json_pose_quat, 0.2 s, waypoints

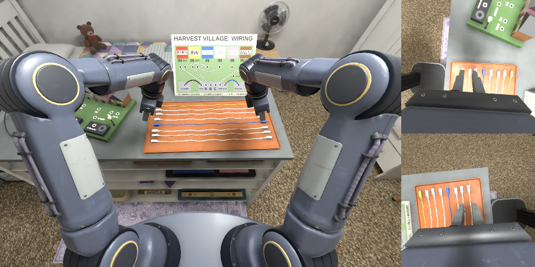R 509 -240 163, 0 -36 -93, -100 -1 0, 18. L 506 213 164, -1 36 -93, 100 1 -1, 18. Base. Head 0 54. Camera 36 0 696, 58 0 -81, 0 -100 0
{"right": {"position": [0.509, -0.240, 0.163], "rotation": [0.130, 0.697, -0.692, 0.131], "gripper": 0.018}, "left": {"position": [0.506, 0.213, 0.164], "rotation": [0.134, -0.692, -0.698, -0.128], "gripper": 0.018}, "base": [0.000, 0.000, 0.000], "head": [0.000, 0.951]}

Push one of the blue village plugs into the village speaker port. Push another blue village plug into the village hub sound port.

{"right": {"position": [0.533, -0.256, 0.138], "rotation": [0.186, 0.686, -0.676, 0.195]}, "left": {"position": [0.525, 0.209, 0.140], "rotation": [0.191, -0.675, -0.688, -0.185]}}
